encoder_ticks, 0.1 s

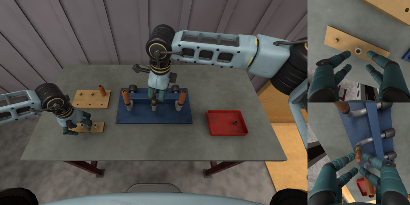R joints 89 20 -94 93 -91 86 -89, 451 -18 183, 0 0 -100, 95 -30 0, 14, tips 19 -15 130, 19 15 131, -19 9 128, -19 -9 128. L joints 76 74 -106 116 -108 66 -20, 378 312 50, 0 0 -100, 39 -92 0, 34, tips 19 25 131, 19 -25 131, -19 -25 131, -19 25 131. Torso joints 795. Base. Head 0 57. Camera 124 2 633, 55 0 -84, 0 -100 0
3060,2271,981,3112,1009,3027,1039,14,19,-15,130,19,15,131,-19,9,128,-19,-9,128,2916,2889,844,3373,824,2801,1815,34,19,25,131,19,-25,131,-19,-25,131,-19,25,131,795,0,0,2048,2050,2693

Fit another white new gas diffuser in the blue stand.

3055,2265,986,3129,1005,3031,1507,17,19,-17,131,19,17,131,-19,16,130,-19,-16,130,2916,2889,844,3373,824,2801,1815,34,19,25,131,19,-25,131,-19,-25,132,-19,25,131,795,0,0,2048,2050,2693
